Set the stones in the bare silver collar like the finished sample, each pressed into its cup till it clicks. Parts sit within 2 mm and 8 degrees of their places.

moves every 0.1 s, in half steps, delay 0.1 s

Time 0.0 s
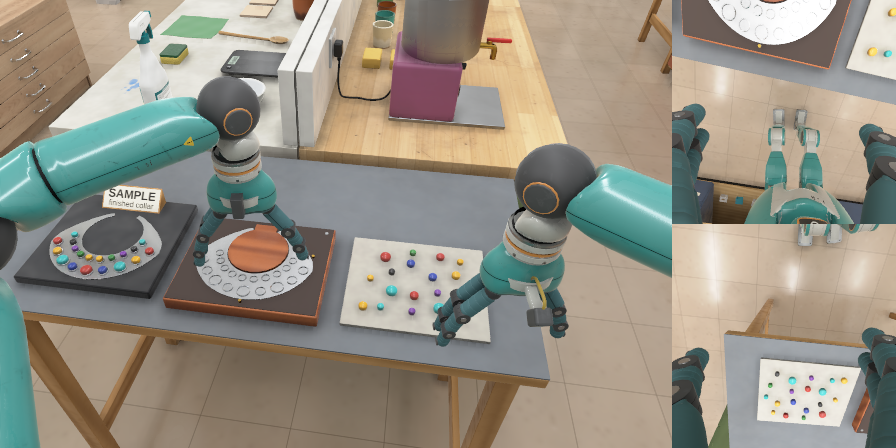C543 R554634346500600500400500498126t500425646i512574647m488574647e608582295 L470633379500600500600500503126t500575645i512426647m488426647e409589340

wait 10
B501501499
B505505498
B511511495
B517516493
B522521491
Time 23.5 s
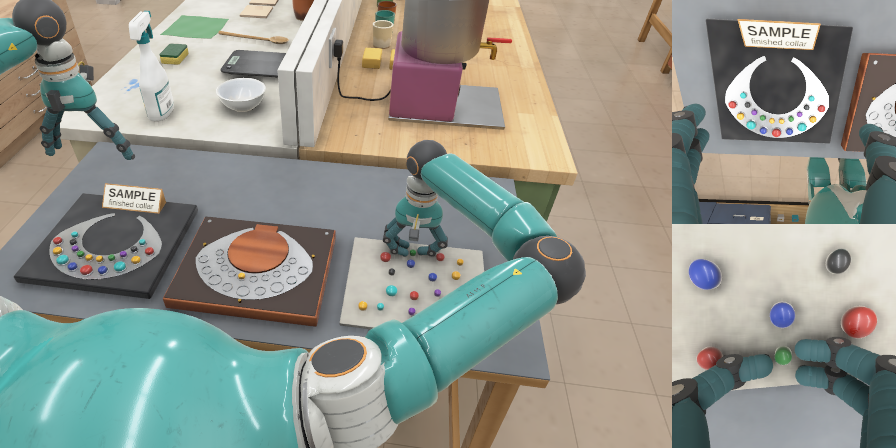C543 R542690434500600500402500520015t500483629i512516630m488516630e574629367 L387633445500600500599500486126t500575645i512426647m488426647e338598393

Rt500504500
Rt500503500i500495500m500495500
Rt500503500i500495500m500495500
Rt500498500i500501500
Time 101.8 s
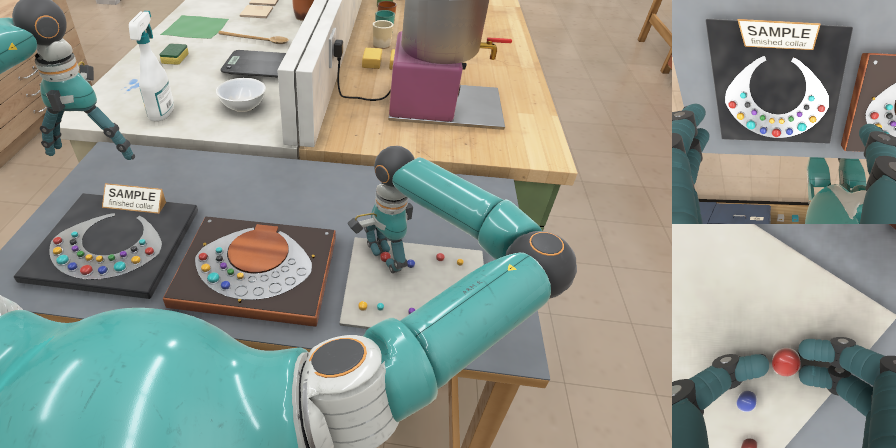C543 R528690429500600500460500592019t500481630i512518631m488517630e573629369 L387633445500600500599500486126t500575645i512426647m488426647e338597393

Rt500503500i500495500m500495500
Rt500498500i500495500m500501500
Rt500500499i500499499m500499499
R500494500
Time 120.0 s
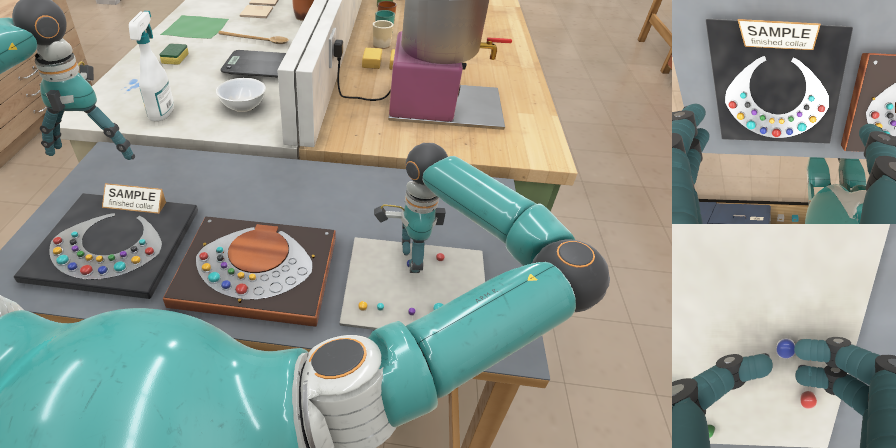C543 R541685425500600500503500600016t500482630i512516631m488516630e578624360 L387633445500600500599500486126t500575645i512426647m488426647e339597393

R498524499
R498518501
R500510500
hold
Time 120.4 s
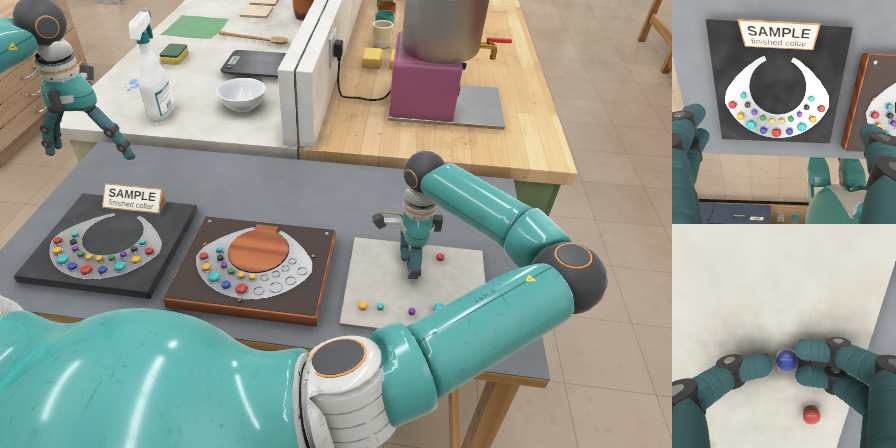C543 R540690424500600500503500600016t500483629i512516631m488516630e578626360 L387633445500600500599500486126t500575645i512426647m488426647e339597393

hold
Rt500505500i500495500m500495500
hold
Ri500495500
Rt500499500i500495500m500495500
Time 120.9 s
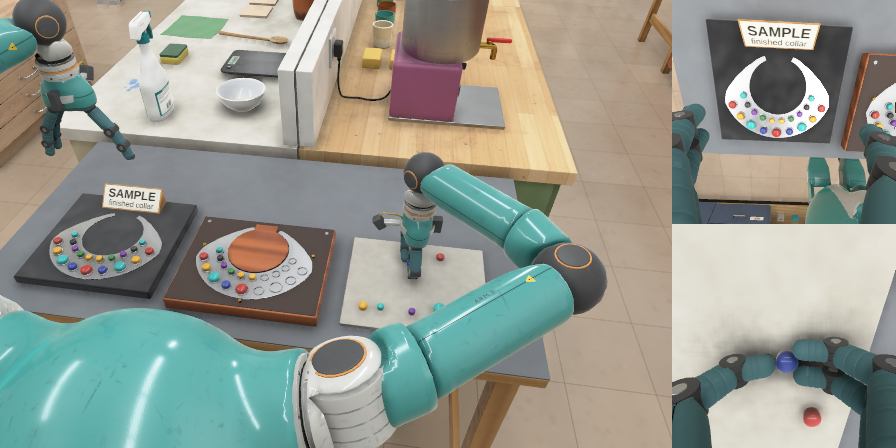C543 R540690424500600500503500600009t500486629i512513631m488513630e578626360 L387633445500600500599500486126t500575645i512426647m488426647e339597393

Rt500500499i500499499m500500499
hold
R500494500
R500478500i500501500m500501500
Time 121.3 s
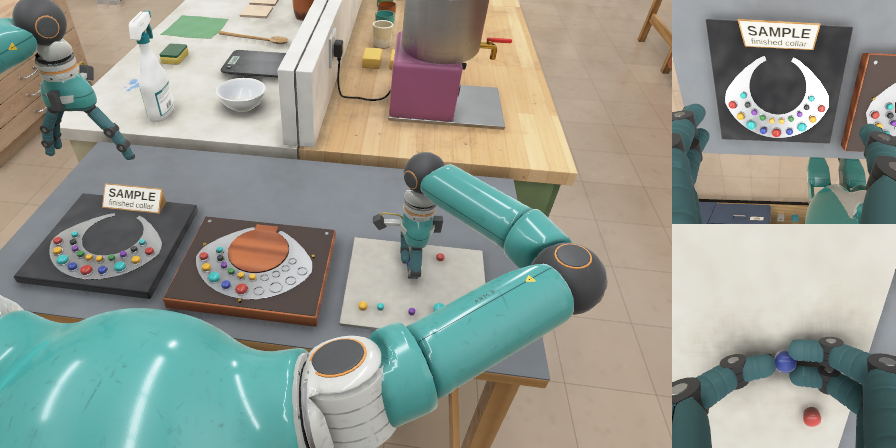C543 R540690424500600500503500600009t500485629i512512630m488512630e578625360 L387633445500600500599500486126t500575645i512426647m488426647e339597393

R493468498i500499500m500499501
R479470494500504500500i500499500
R457462488500508500500m500499500
R432444481500512500500
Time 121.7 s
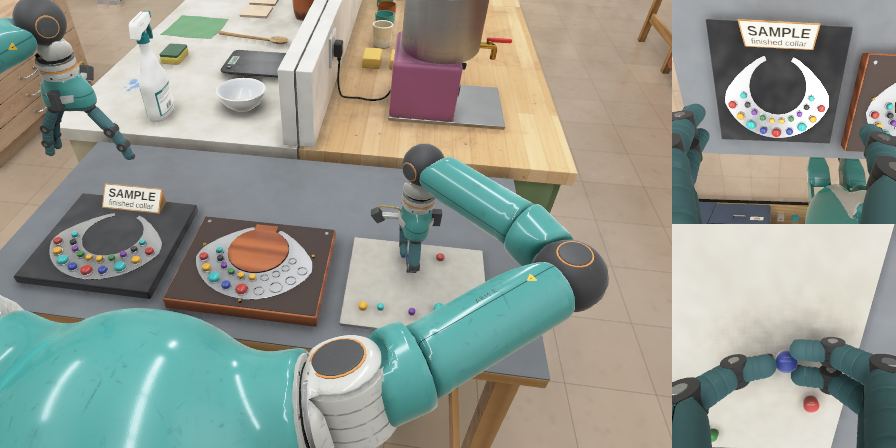C543 R537683423500600500505500600009t500486629i512512630m488512631e577623361 L387633445500600500599500486126t500575645i512426647m488426647e339597393

R410446472500514500500t500501500
R397472468500516500500
R394494467498518501500e469494549
R392500467498520501500
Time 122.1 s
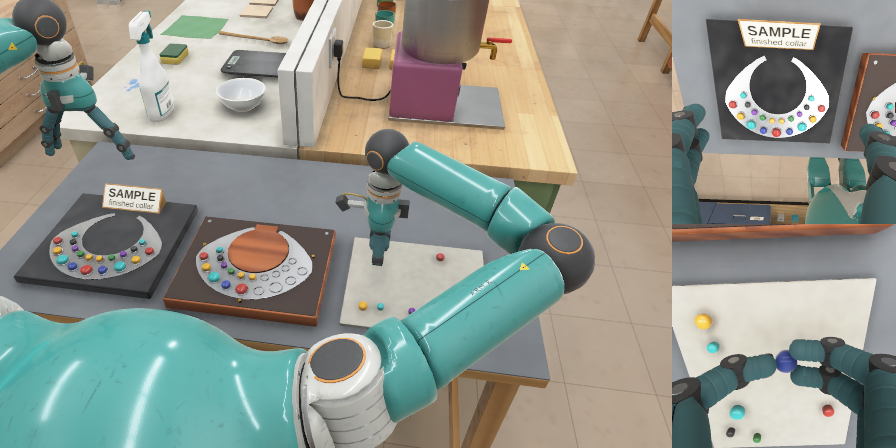C543 R517675417500600501516499599009t500486629i512512630m488512630e572621369 L387633445500600500599500486126t500575645i512426647m488426647e339597393

R390500468500520500500
R390500466500518500500
R392500465500518500500
R392500467499520502500
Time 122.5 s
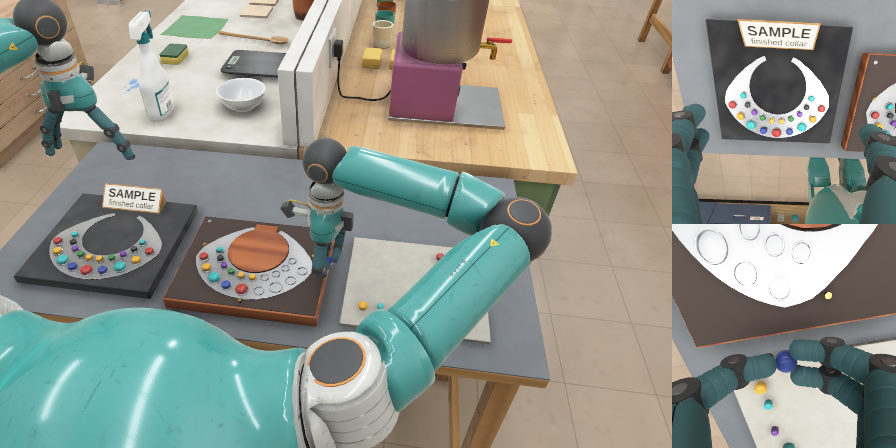C543 R492675410501600500530499595009t500486629i512512630m488512630e559621384 L387633445500600500599500486126t500575645i512426647m488426647e339597393

R397506470499520502500e425496558
R409516473500516500500e427498549 Le500502500
R429518477500512500500e440502537
R452514487501508502500e461506522
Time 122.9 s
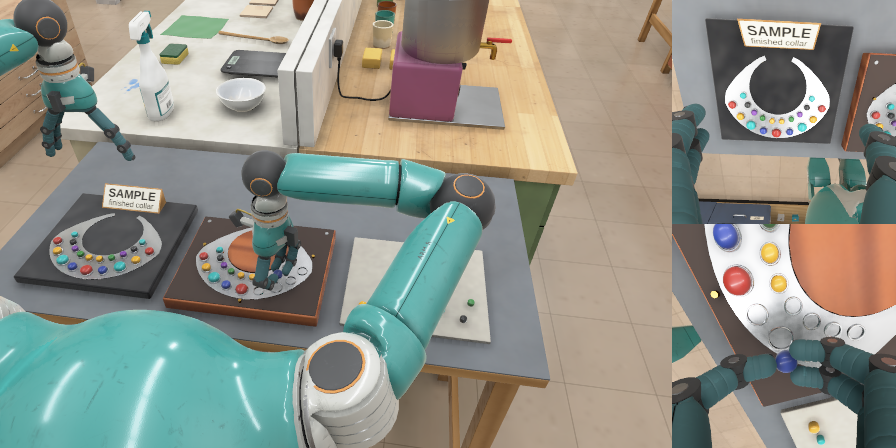C543 R471677403501600500542499591009t500486629i512512630m488512630e543621395 L387633445500600500599500486126t500575645i512426647m488426647e339597393

R477516492e483512511
R493510498500502500500e493504504
R498506499
R500502500501500502500
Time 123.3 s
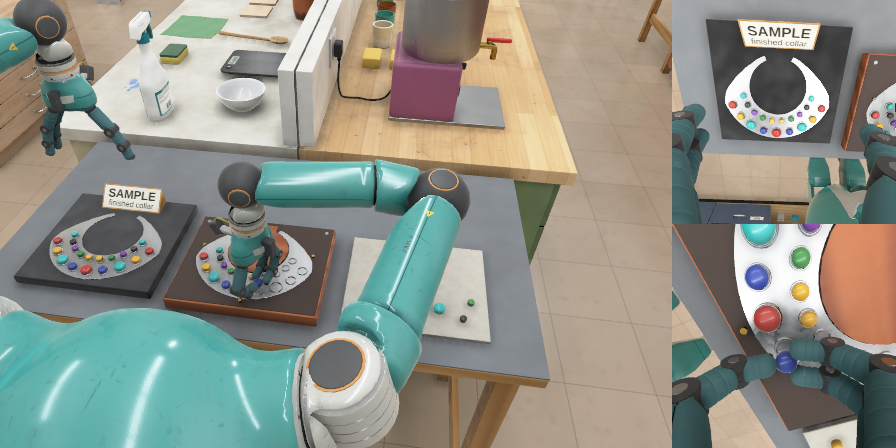C543 R466680402501600500545500589009t500486629i512512630m488512630e540622396 L387633445500600500599500486126t500575645i512426647m488426647e339597393

hold
hold
hold
R498510501
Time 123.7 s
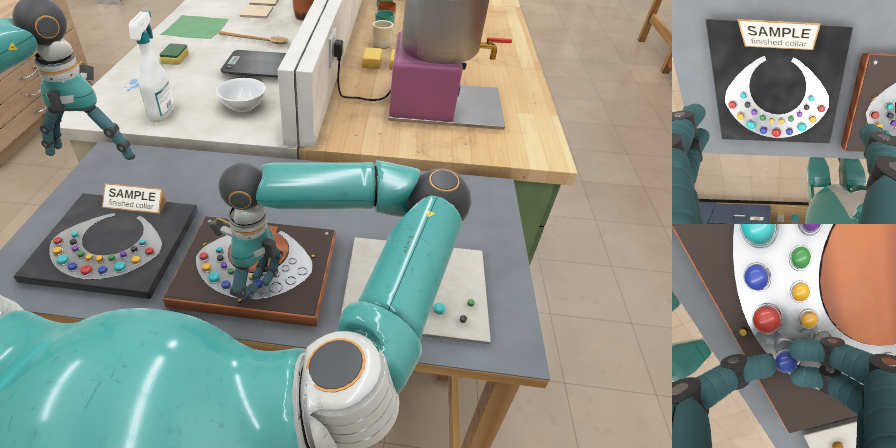C543 R466680402500600500545500589009t500486629i512512630m488512630e541622396 L387633445500600500599500486126t500575645i512426647m488426647e339597393

R498516501
R500516500
R500510500
R500506500
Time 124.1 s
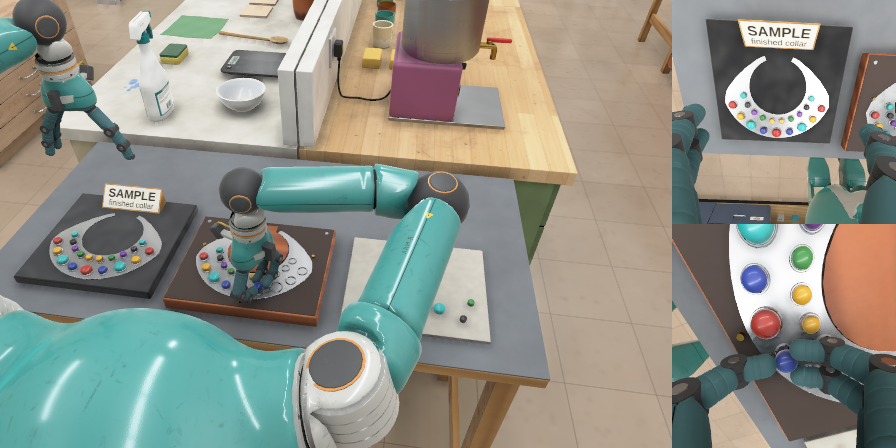C543 R466683402500600500545500589009t500486629i512512630m488512630e541624396 L387633445500600500599500486126t500575645i512426647m488426647e339597393

R500502500
hold
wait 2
Rt500500499i500499500
Rt500498500i500502500m500502500
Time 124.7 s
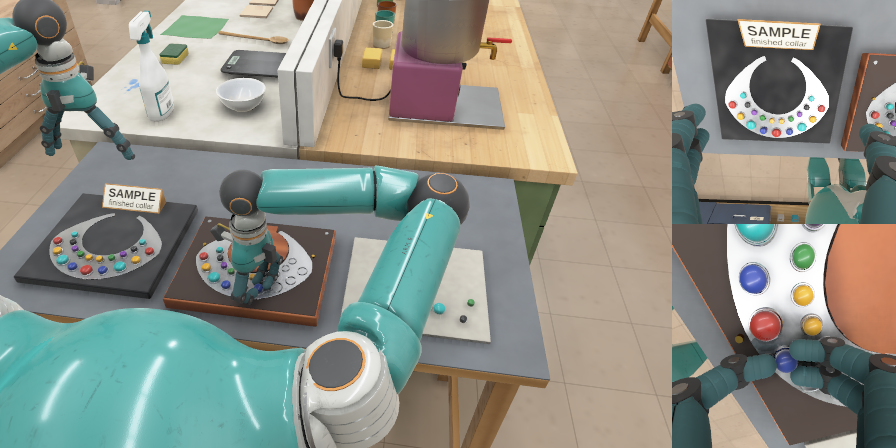C543 R466683402500600500545500590009t500486629i512512630m488512630e541624396 L387633445500600500599500486126t500575645i512426647m488426647e339597393

Rt500497500i500503500m500503500
Rm500503500
Ri500503500m500503500
hold
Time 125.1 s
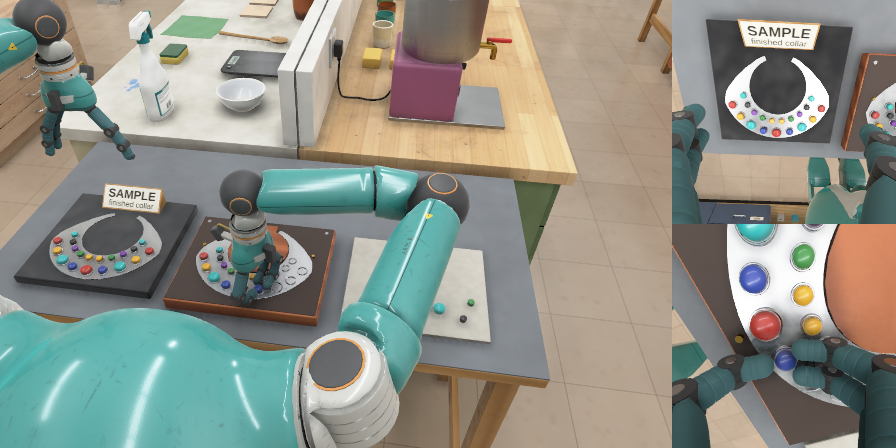C543 R466683402500600500545500590015t500483629i512515631m488515630e541624396 L387633445500600500599500486126t500575645i512426647m488426647e339597393

hold
R500494500
R500484500
R504480507
R511488522
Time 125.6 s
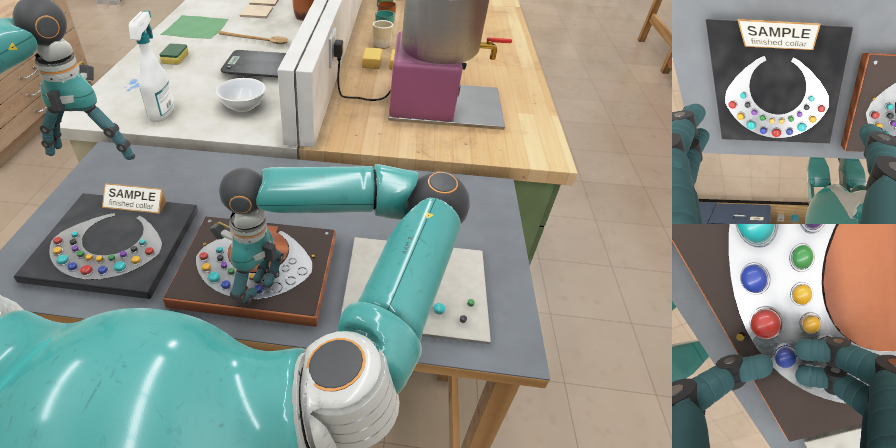C543 R466681402500600500545500590016t500483629i512516631m488516630e541623396 L387633445500600500599500486126t500575645i512426647m488426647e339597393

R512500526
R506508515
R503516503
R499522498
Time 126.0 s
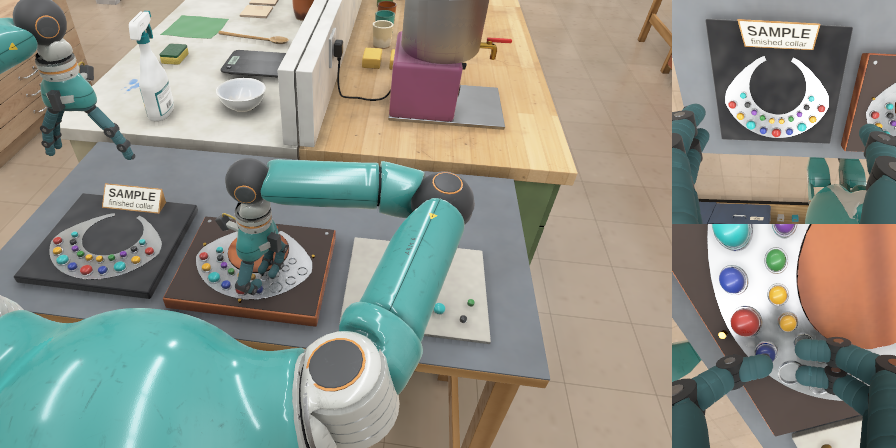C543 R468681406500600500545500590016t500483629i512516631m488516630e542624396 L387633445500600500599500486126t500575645i512426647m488426647e339597393

R500524500t500499502
R502522501t500498504
Rt500497506
hold
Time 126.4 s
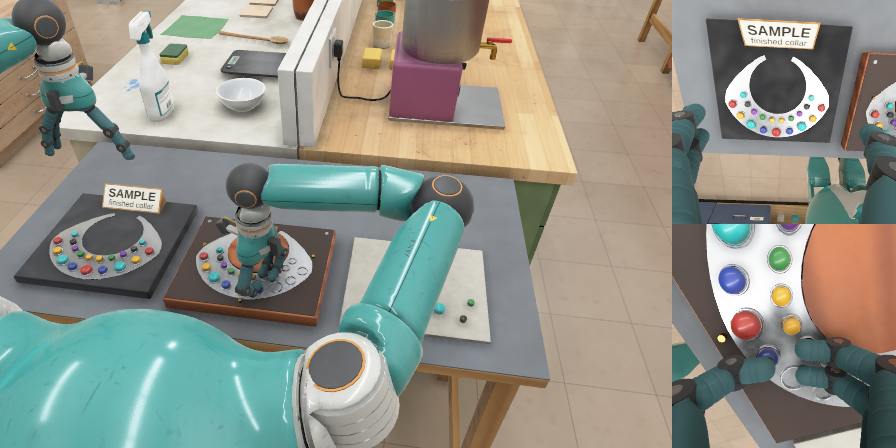C543 R468682405499600500544500590014t500485625i512516631m488516630e542625396 L387633445500600500599500486126t500575645i512426647m488426647e339597393

Rt500496507
R503506503t500495508
R503488503t500495509
R511476501t500495508
R524468497499496498500t500496505
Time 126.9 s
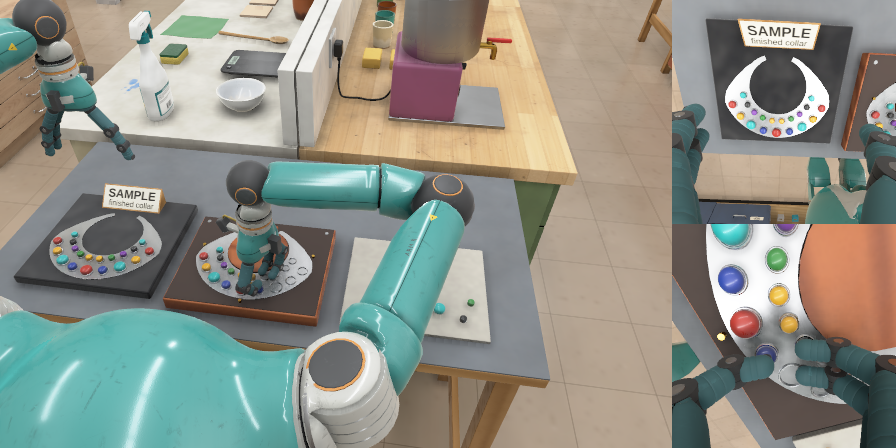C543 R468680406500600500545500590017t500481632i512516631m488516630e543623395 L387634445500600500599500486126t500575645i512426647m488426647e339597393

R549472496500490500500t500501498
R578482496500486500500t500503496
R603492495500482500500t500503495
R619496494500480500500e596492415
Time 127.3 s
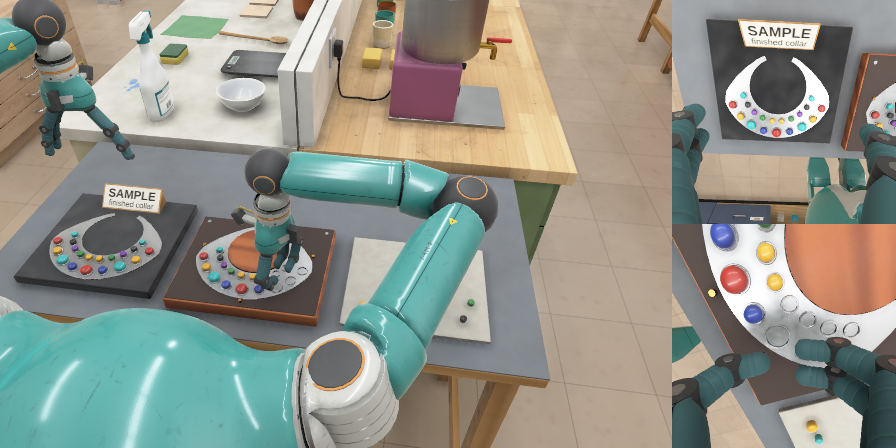C543 R482675405500600500537500593017t500482631i512516631m488516630e557621385 L387633445500600500599500486126t500575645i512426647m488426647e339597393

R625500492500478500500e593490404
R627500492500478500500e581490395
R625500492499478498500
R627500494499476498500
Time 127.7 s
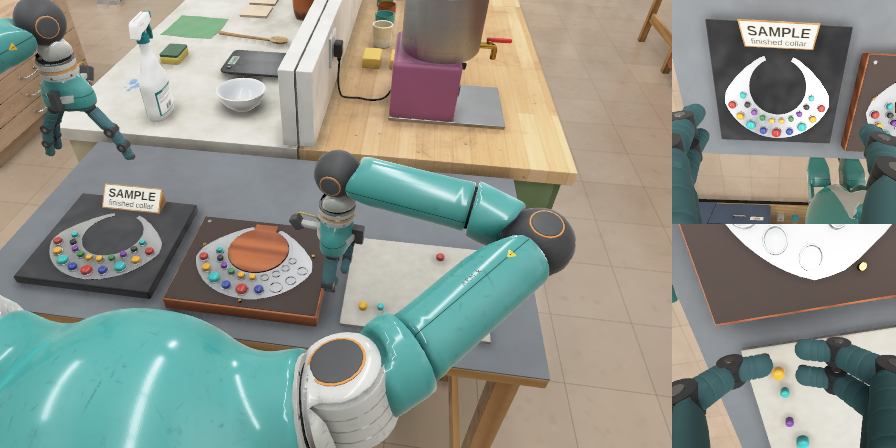C543 R509675403499600500522500598016t500483629i512516631m488516630e576619362 L387633445500600500599500486126t500575645i512426647m488426647e338597393

R627502494500476500500
R625500494500478500500
R627506494499478498500
R625518492499476498500
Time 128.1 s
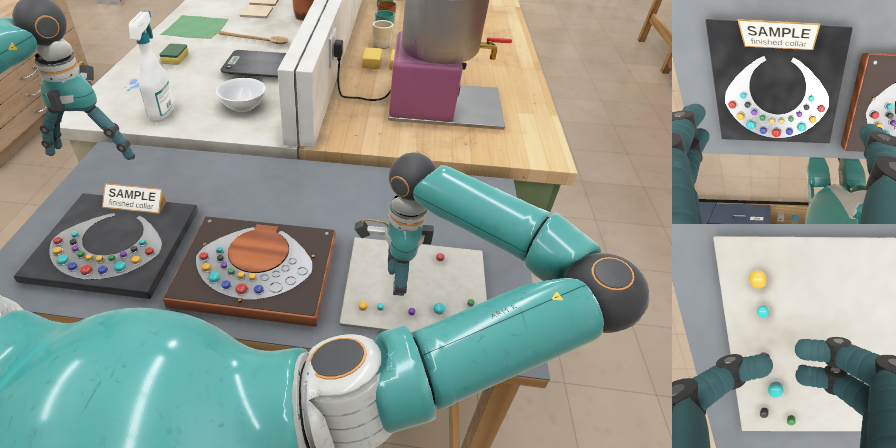C543 R538675402499600500505500600016t500483629i512516631m488516630e583616340 L387633445500600500599500486126t500575645i512426647m488426647e339597393

R617532495500478500500
R605542496502480499500
R582540496501484498500
R553526497499490498500
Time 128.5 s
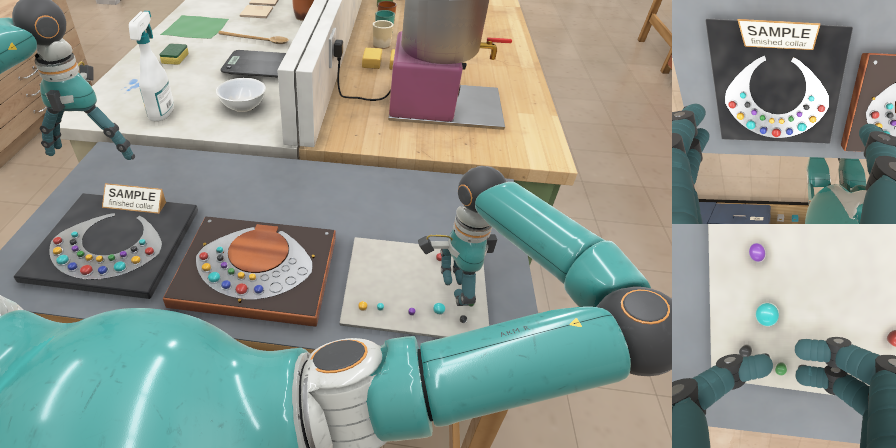C543 R562682400500600500489500599016t500483629i512516631m488516630e584613329 L387633445500600500599500486126t500575645i512426647m488426647e339597393

R529514498500494500500
R510504499
hold
hold
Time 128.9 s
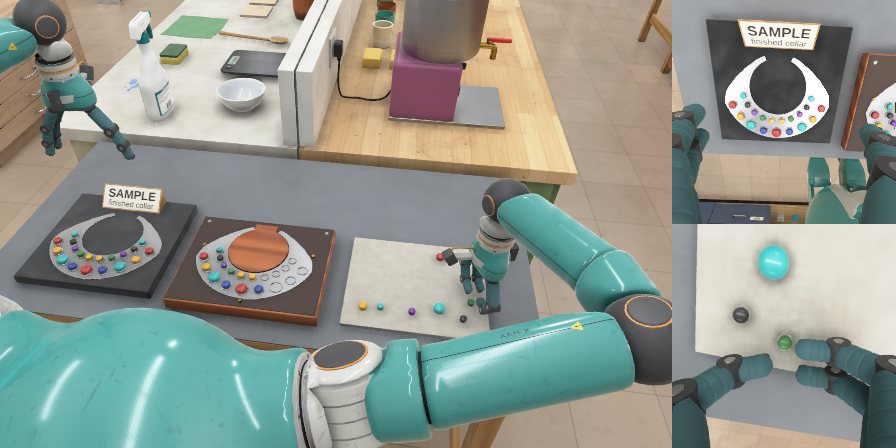C543 R568685400499600500485500599016t500483629i512516631m488516630e584613328 L387633445500600500599500486126t500575645i512426647m488426647e339597393

hold
R498514501
R496524501
R496524501
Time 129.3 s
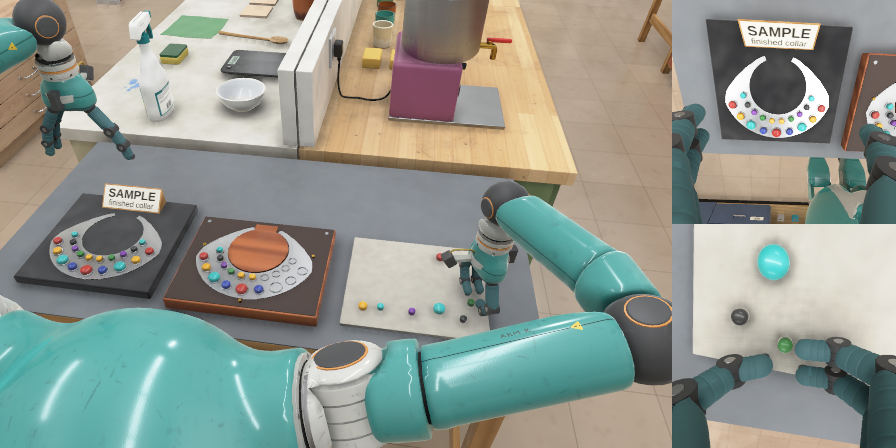C543 R568688400500600500485500599016t500483629i512516631m488516630e584614329 L387633445500600500599500486126t500575645i512426647m488426647e339597393

R498520501
hold
hold
Rt500503500i500496500m500496500
Rt500504500i500495500
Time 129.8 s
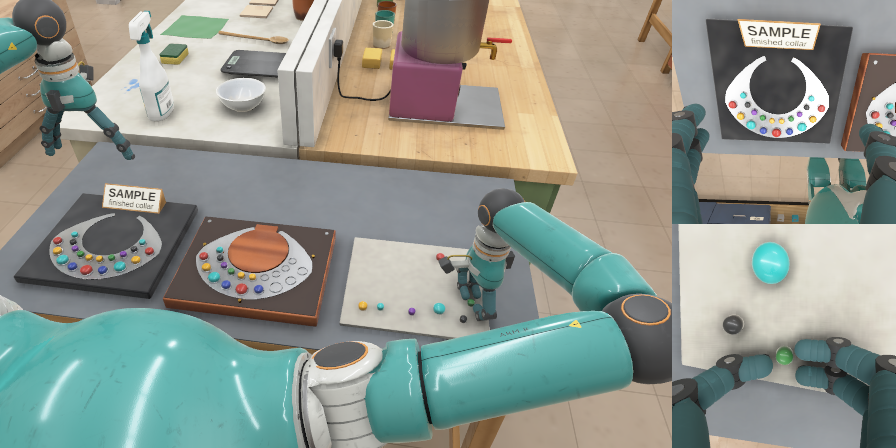C543 R567690400500600500485500599015t500483629i512516630m488516630e584614329 L387633445500600500599500486126t500575645i512426647m488426647e339597393

Rm500496500
Rt500504500i500495500m500496500
Ri500495501m500496501
Rt500498500i500501500m500496500
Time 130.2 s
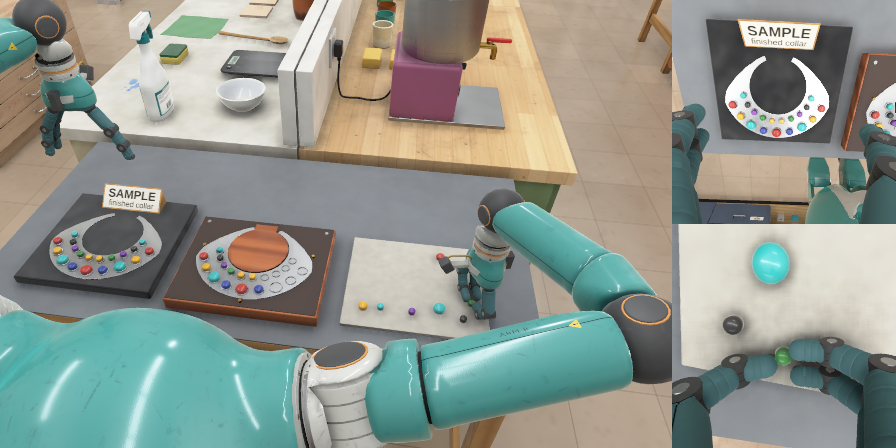C543 R567690400500600500485500599007t500487629i512511631m488511630e584614329 L387633445500600500599500486126t500575645i512426647m488426647e339597393

Ri500501500m500495500
R500502500t500498500m500495500
Rt500500501m500498500
Rt500502500i500499500m500501500
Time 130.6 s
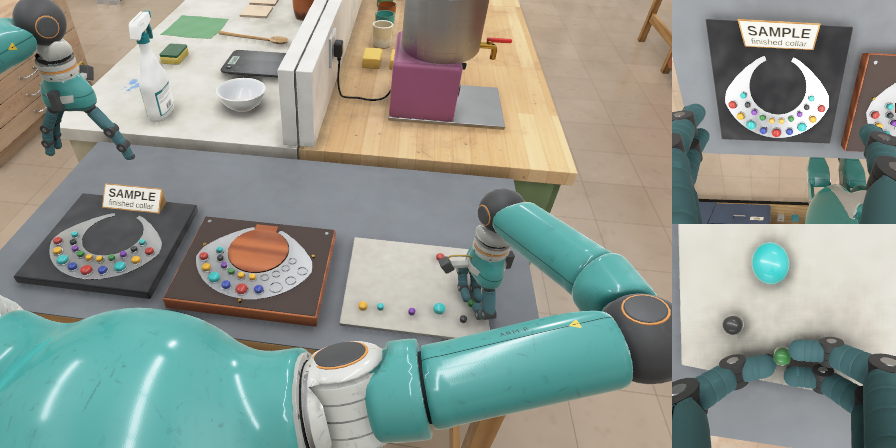C543 R567690400500600500485500599007t500485629i512512630m488506630e584614329 L387633445500600500599500486126t500575645i512426647m488426647e339597393

R500500500i500498500
R500488500m500501500
R498474501
R486468502t500502500
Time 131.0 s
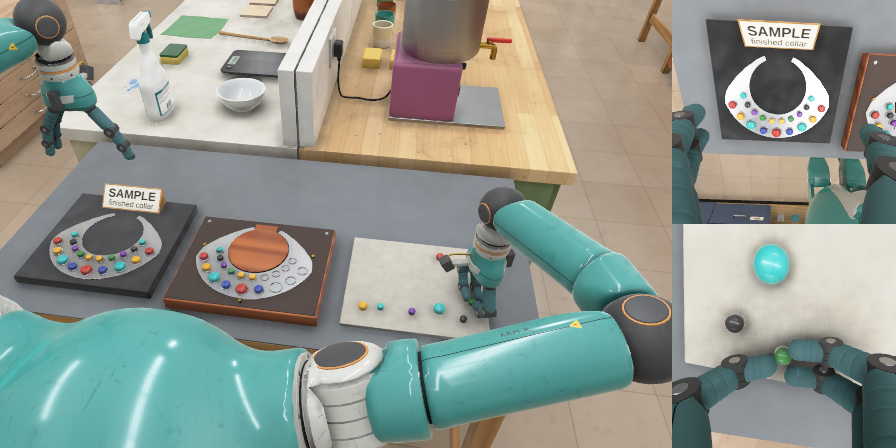C543 R567687400500600500485500599006t500486629i512511631m488507630e584614329 L387633445500600500599500486126t500575645i512426647m488426647e339597393

R466464504
R435450507
R409440510i500498499
R391460511e494510558
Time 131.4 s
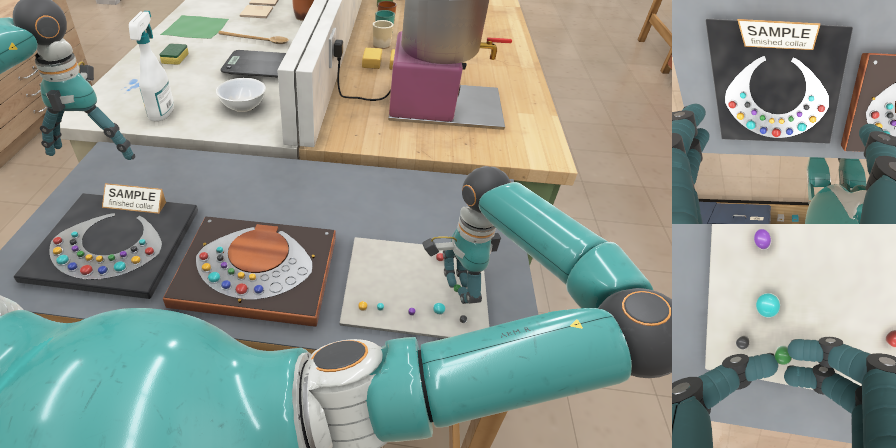C543 R554677402500600500485499599005t500487630i512511631m488507630e584614333 L387633445500600500599500486126t500575645i512426647m488426647e339597393

R381486512e489514576
R377498514e482518589
R375502514e473522600
R376502512e460518606
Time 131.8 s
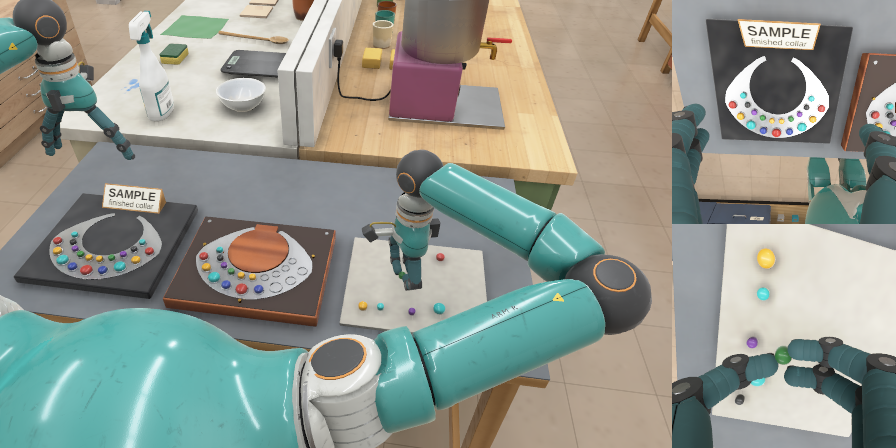C543 R527675405500600500485500599005t500487630i512511631m488507630e580618352 L387633445500600500599500486126t500575645i512426647m488426647e339597393

R374500512500500500500
R377500514
R377500514
R377500514
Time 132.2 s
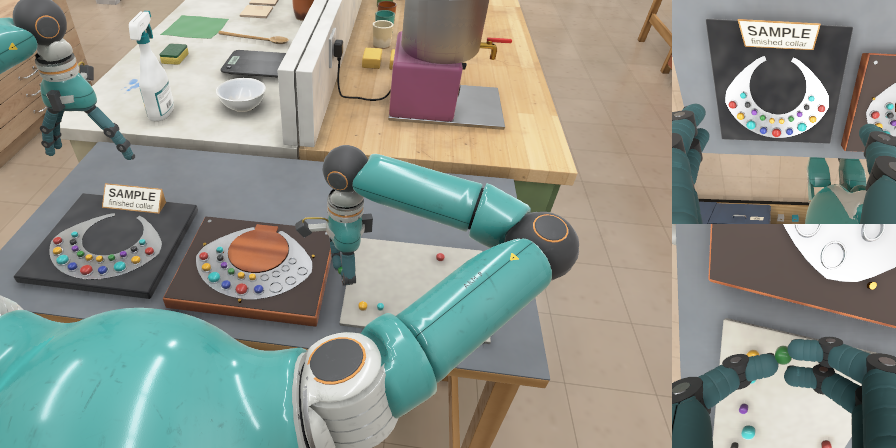C543 R499675407500600500485500599005t500487630i512511631m488507630e567622376 L387633445500600500599500486126t500575645i512426647m488426647e339597393

R379502513e409502587
R389510512
R405518509
R433518507
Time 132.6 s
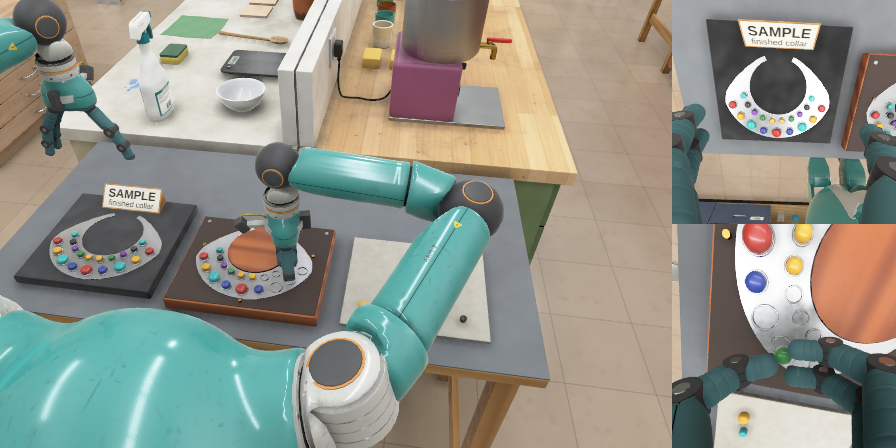C543 R475677410500600500485500599005t500487630i512511631m488507630e547623393 L387633445500600500599500486126t500575645i512426647m488426647e339597393

R462514505
R482512501
R496510499
hold
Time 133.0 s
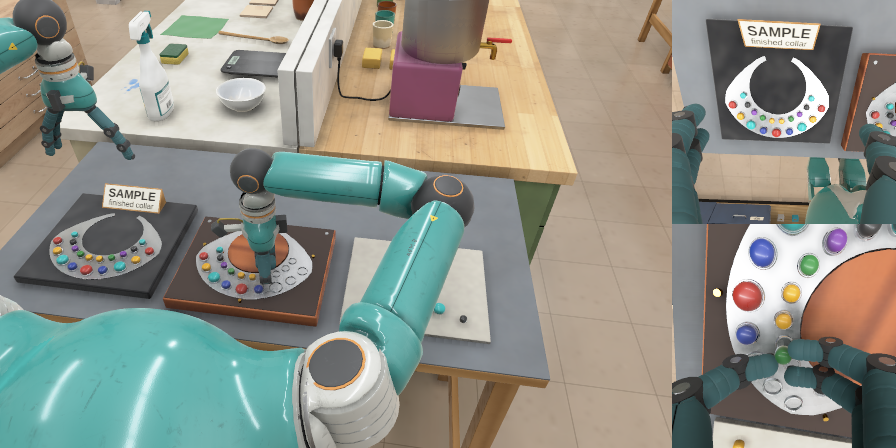C543 R469680411500600500485500599005t500487630i512511631m488507630e542625396 L387633445500600500599500486126t500575645i512426647m488426647e339597393

hold
hold
R501508502
R499516504
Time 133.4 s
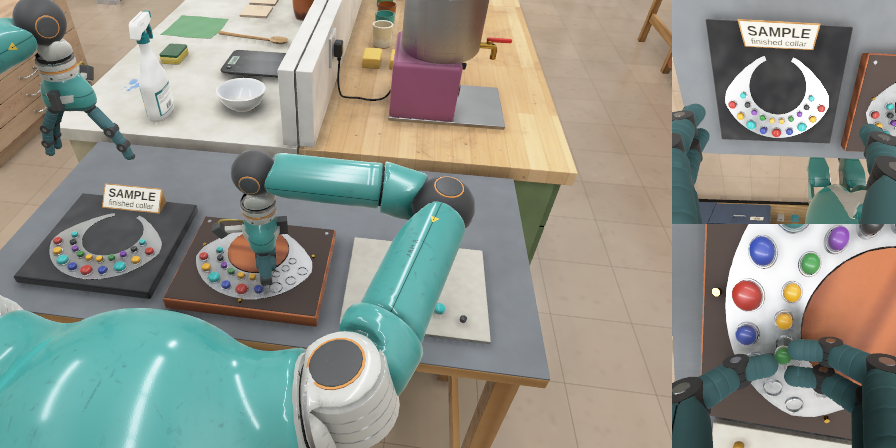C543 R470680411500600500485500599005t500487630i512511631m488507630e543626396 L387633445500600500599500486126t500575645i512426647m488426647e339597393

R499516502
R500510500
hold
hold
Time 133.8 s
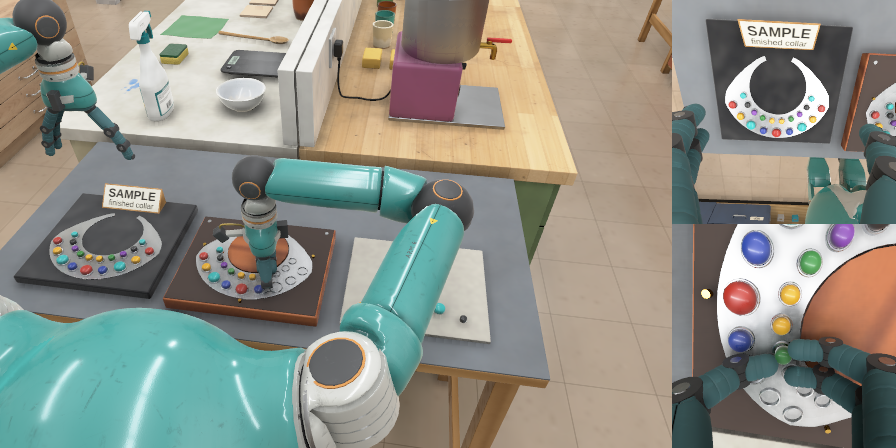C543 R469683411500600500485500599005t500487630i512511631m488507630e543627396 L387633445500600500599500486126t500575645i512426647m488426647e339597393

hold
Rt500501500i500499500
Rt500499500i500499500
Rt500498500i500502500m500502500
Rt500497500i500503500m500503500
Rt500497500i500504500m500504500
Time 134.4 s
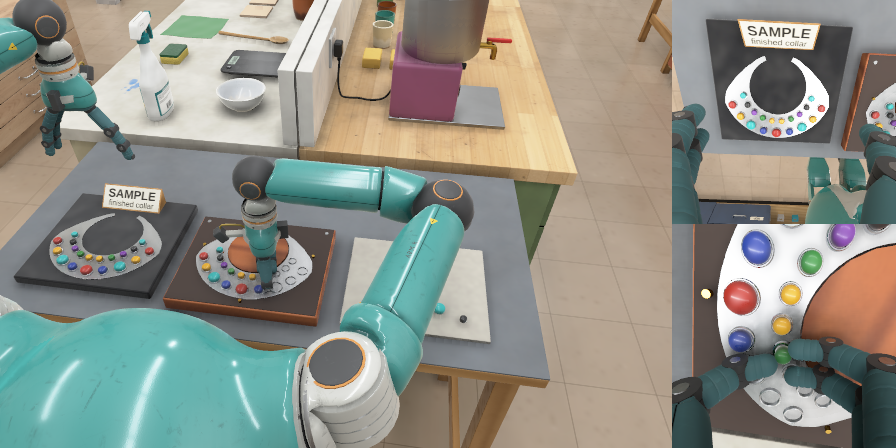C543 R469683411500600500485500599007t500485630i512512631m488508630e543627396 L387633445500600500599500486126t500575645i512426647m488426647e339597393

Rt500498500i500502500m500505500
Rt500500499m500505500
hold
R500494500t500501500
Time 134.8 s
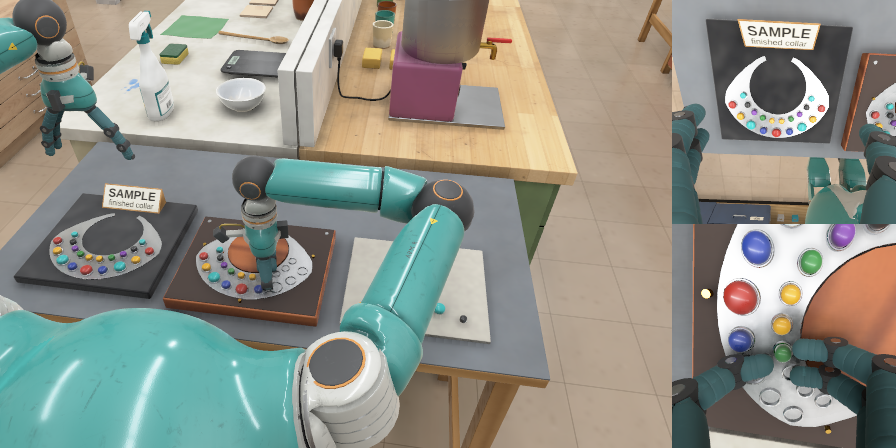C543 R469683411500600500485500599013t500484630i512515631m488513630e543627396 L387633445500600500599500486126t500575645i512426647m488426647e339597393

R500484500
R496482507i500500499
R489490518
R487500519
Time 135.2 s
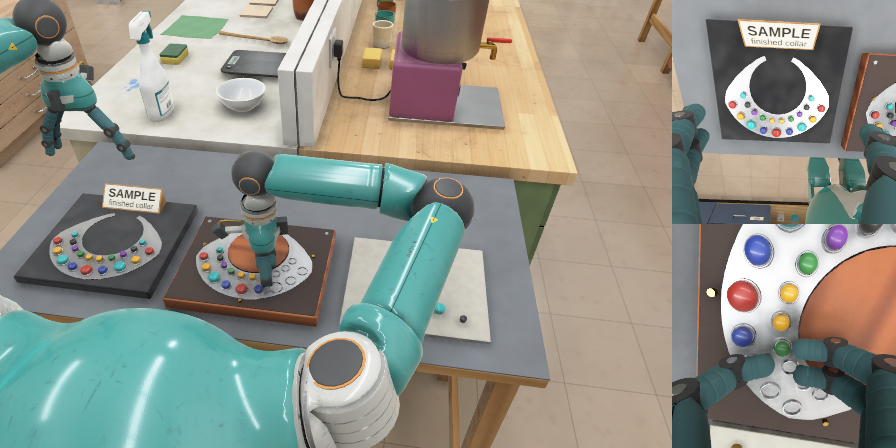C543 R469680412500600500485500599013t500484630i512514631m488514630e541626396 L387633445500600500599500486126t500575645i512426647m488426647e339597393

R493508511
R499516502
R502524499
R502526501
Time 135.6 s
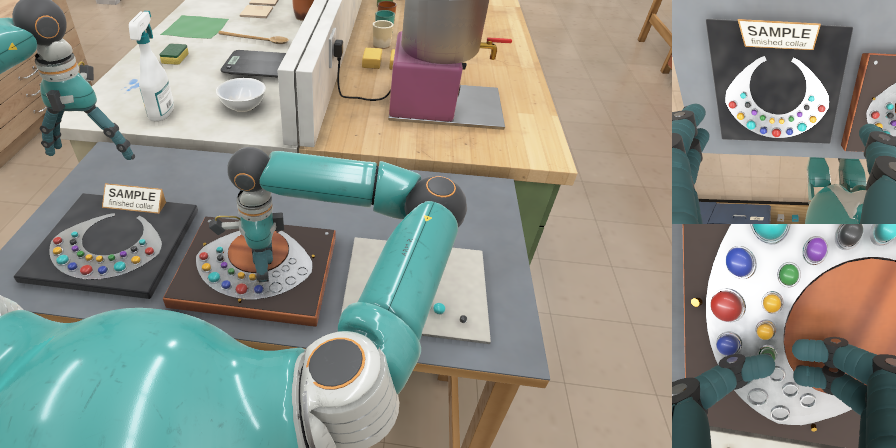C543 R467681414500600500485500599012t500485628i512514630m488515630e540627397 L387633445500600500599500486126t500575645i512426647m488426647e339597393

R501522504
Rt500498504
Rt500498505
Rt500498506
R501506504t500492507i500505500m500505500
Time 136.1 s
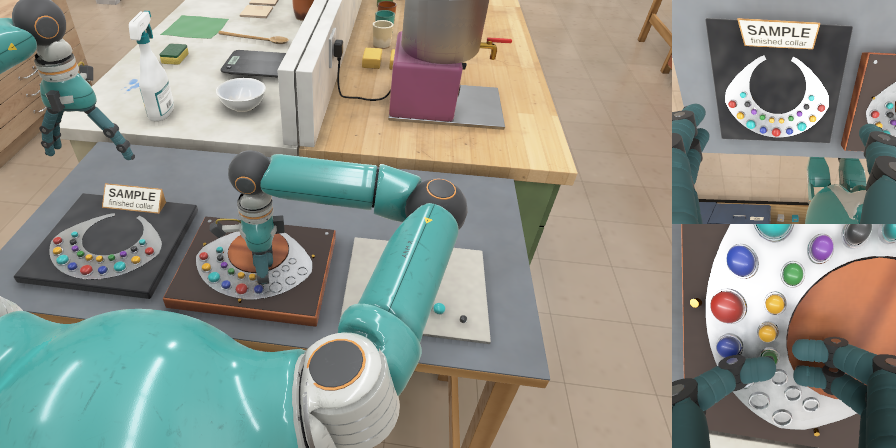C543 R467682414500600500485500599012t500485626i512514630m488515630e540627397 L387633445500600500599500486126t500575645i512426647m488426647e339597393

R501488504t500491507
R508474500t500490506
R524466495
R549472490t500500498e545478474
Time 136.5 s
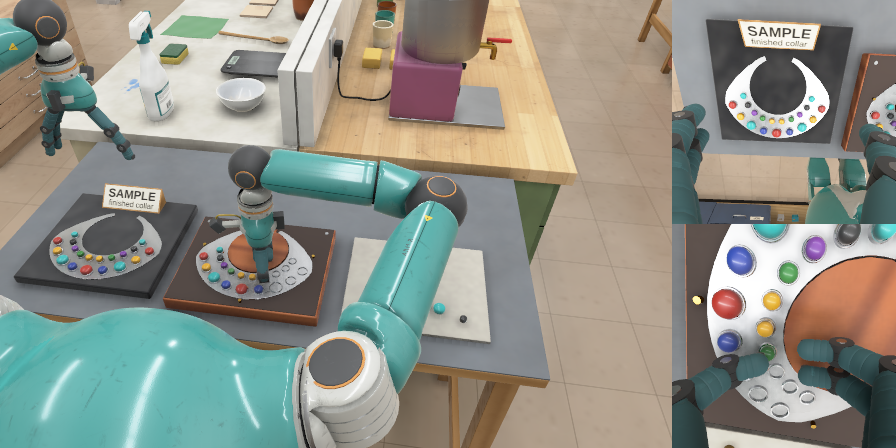C543 R469678414500600500485500599025t500477632i512519630m488519630e542625396 L387633445500600500599500486126t500575645i512426647m488426647e339597393

R578482483t500503497e569484457
R602490478t500504497e586492439
R616496476e594494422
R621502473e596492407
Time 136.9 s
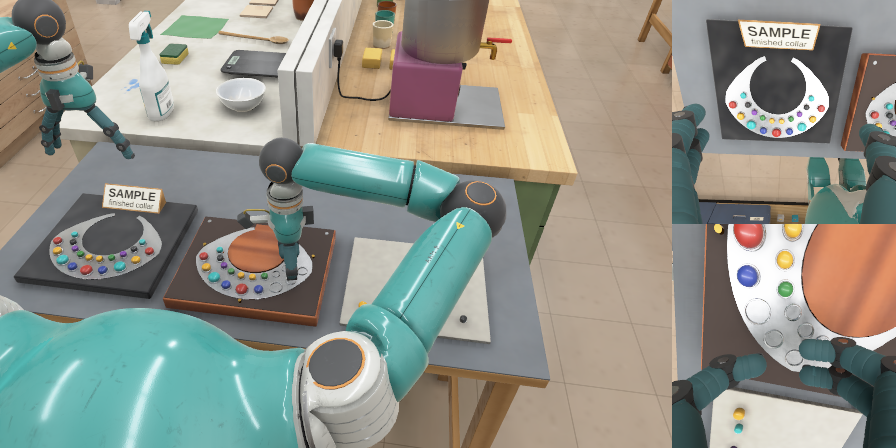C543 R487675410500600500485499599023t500479630i512519630m488519630e561622383 L387633445500600500599500486126t500575645i512426647m488426647e339597393

R622500474
R622502474
R622500474
R622506474
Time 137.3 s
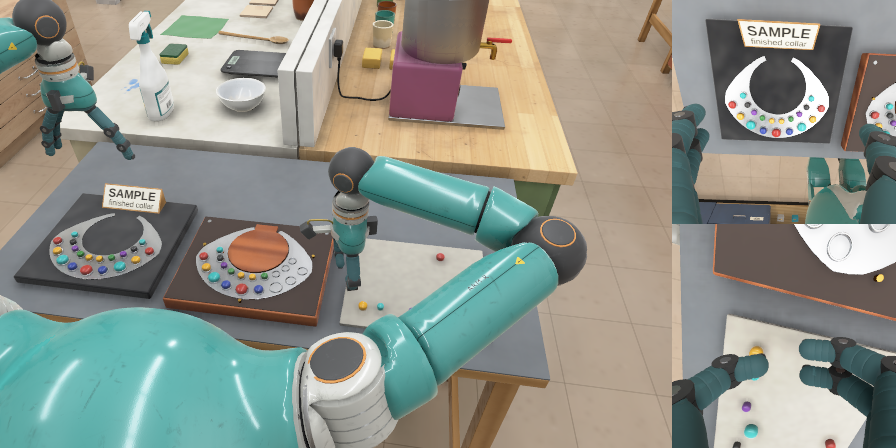C543 R515675404499600500485499599023t500479630i512519630m488519630e578619358 L387633445500600500599500486126t500575645i512426647m488426647e338597393

R622518474
R616532476
R604542478
R580538482
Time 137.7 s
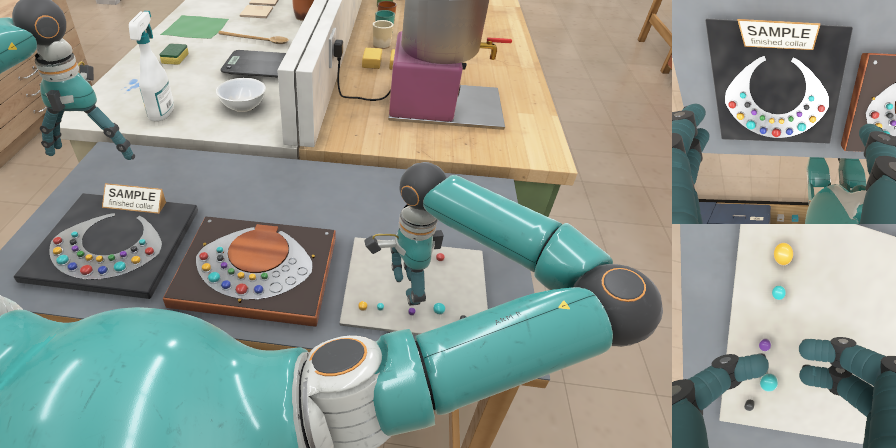C543 R541680398500600500485500599023t500479630i512519630m488519630e584615335 L387633445500600500599500486126t500575645i512426647m488426647e338597393

R552526491
R528514496
R510506497
R502502499
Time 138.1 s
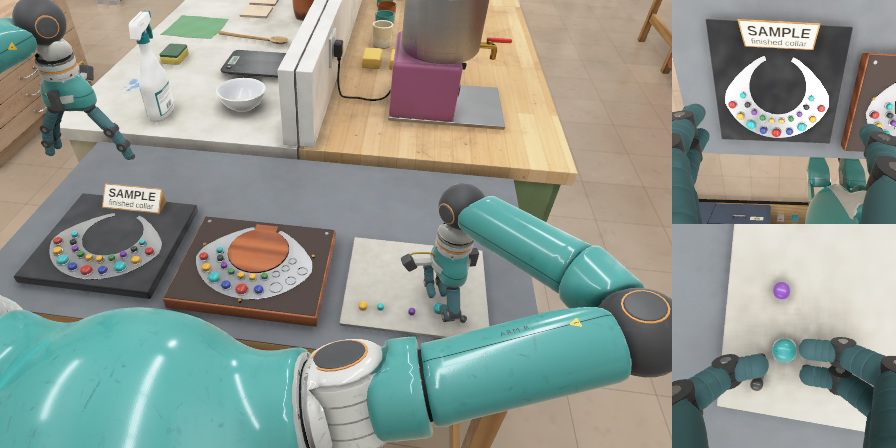C543 R551685396500600500485500599023t500479630i512519630m488519630e584614330 L387633445500600500599500486126t500575645i512426647m488426647e338597393

hold
hold
hold
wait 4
R498512501
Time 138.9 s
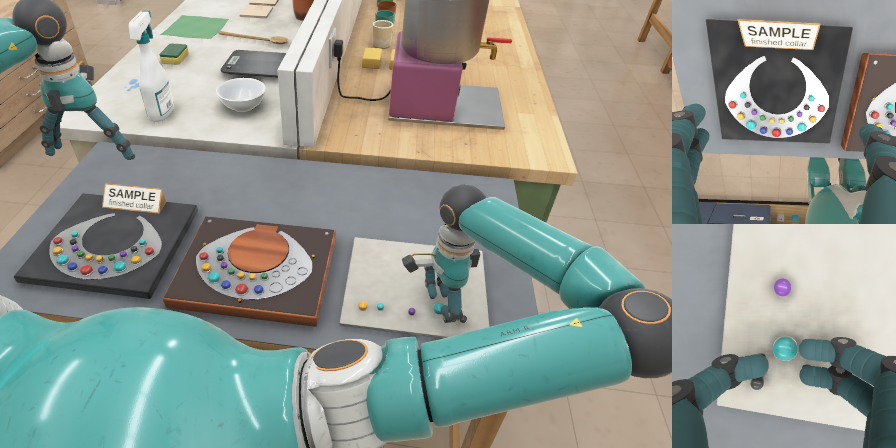C543 R551685396500600500485500599023t500479630i512519630m488519630e584614331 L387633445500600500599500486126t500575645i512426647m488426647e338597393

R498522499
R498524499
R500520500
hold
